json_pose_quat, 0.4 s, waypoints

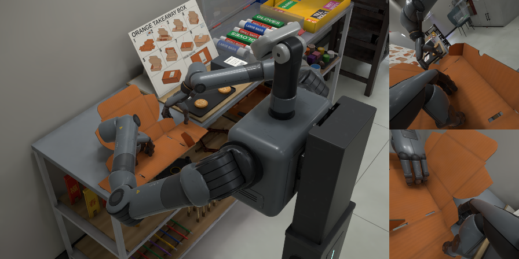R 593 -203 828, -20 8 -98, 88 46 -14, 51, tips 17 13 123, 27 80 124, 6 80 125, -16 80 121. L 569 26 819, 2 0 -100, 0 100 0, 50, tips 17 -14 123, 27 -80 125, 6 -81 124, -16 -80 121. Base. Camera -379 865 2002, 49 -59 -65, -78 -62 -2
{"right": {"position": [0.593, -0.203, 0.828], "rotation": [0.108, -0.518, -0.848, 0.016], "gripper": 0.051, "thumb": [0.017, 0.013, 0.123], "index": [0.027, 0.080, 0.124], "middle": [0.006, 0.080, 0.125], "ring": [-0.016, 0.080, 0.121]}, "left": {"position": [0.569, 0.026, 0.819], "rotation": [0.010, 0.001, 1.000, -0.002], "gripper": 0.050, "thumb": [0.017, -0.014, 0.123], "index": [0.027, -0.080, 0.125], "middle": [0.006, -0.081, 0.124], "ring": [-0.016, -0.080, 0.121]}, "base": [0.000, 0.000, 0.000]}

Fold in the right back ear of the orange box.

{"right": {"position": [0.562, -0.177, 0.848], "rotation": [0.074, -0.525, -0.847, 0.039], "gripper": 0.050, "index": [0.026, 0.080, 0.124], "middle": [0.006, 0.080, 0.124], "ring": [-0.016, 0.081, 0.121]}, "left": {"position": [0.568, 0.029, 0.808], "rotation": [0.007, 0.002, 1.000, 0.001], "gripper": 0.051, "thumb": [0.017, -0.014, 0.124], "index": [0.027, -0.082, 0.125], "middle": [0.006, -0.081, 0.125]}}
